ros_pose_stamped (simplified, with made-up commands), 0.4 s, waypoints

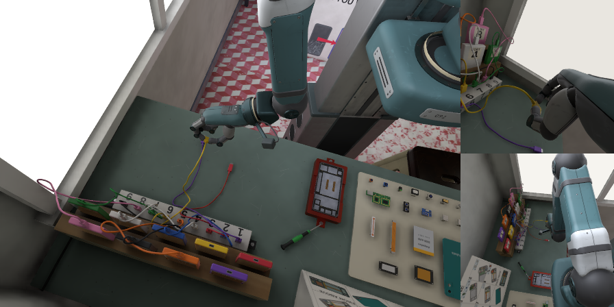R 81 -441 952, 19 -36 -91, -26 -91 31, 1, tips 17 35 106, 18 57 108, 7 45 63. Base. Camera 437 -427 1599, -45 7 -89, 1 100 7
pose: {position: {x: 0.0807, y: -0.4409, z: 0.9516}, orientation: {x: 0.972, y: -0.113, z: 0.115, w: 0.173}}
gripper: {position: 0.0013}
thumb: {thumb_x: 0.0174, thumb_y: 0.0347, thumb_z: 0.1058}
index: {index_x: 0.0185, index_y: 0.0572, index_z: 0.1081}
middle: {middle_x: 0.0068, middle_y: 0.0448, middle_z: 0.0631}
base: {forward: 0.0000, left: 0.0000, turn_left: 0.000}

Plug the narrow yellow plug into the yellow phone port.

pose: {position: {x: 0.1510, y: -0.3805, z: 0.9760}, orientation: {x: 0.912, y: -0.188, z: 0.315, w: 0.186}}
thumb: {thumb_x: 0.0188, thumb_y: 0.0454, thumb_z: 0.1004}
index: {index_x: 0.0205, index_y: 0.0452, index_z: 0.1011}
middle: {middle_x: 0.0068, middle_y: 0.0442, middle_z: 0.0636}
base: {forward: -0.0001, left: 0.0000, turn_left: 0.000}
